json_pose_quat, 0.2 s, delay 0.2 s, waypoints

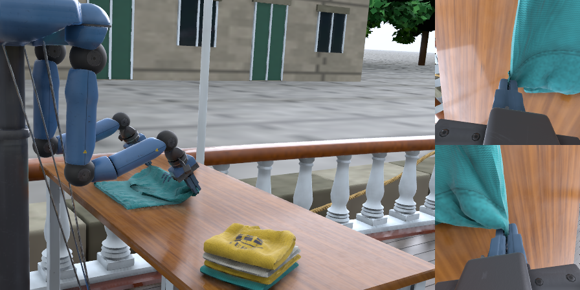R 488 -218 66, 56 0 -83, 83 -1 56, 6. L 493 212 66, 56 -1 -83, -83 1 -56, 2. Base. Camera -476 -1854 612, 53 83 -20, 85 -53 6
{"right": {"position": [0.488, -0.218, 0.066], "rotation": [0.207, 0.679, 0.674, 0.206], "gripper": 0.006}, "left": {"position": [0.493, 0.212, 0.066], "rotation": [0.205, -0.671, 0.681, -0.211], "gripper": 0.002}, "base": [0.000, 0.000, 0.000]}

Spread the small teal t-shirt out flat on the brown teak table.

{"right": {"position": [0.507, -0.217, 0.041], "rotation": [0.181, 0.689, 0.680, 0.176], "gripper": 0.007}, "left": {"position": [0.512, 0.211, 0.041], "rotation": [0.178, -0.681, 0.686, -0.182], "gripper": 0.000}}
